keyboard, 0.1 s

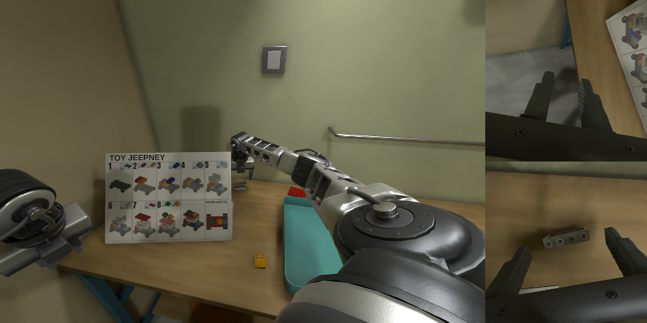R -13 435 651, -3 96 29, 99 0 10, 88. L -372 338 216, -34 92 21, 55 0 84, 30. Base. Head -49 28. Camera 1262, 0 48 88, 100 0 0

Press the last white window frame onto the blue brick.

R> f3
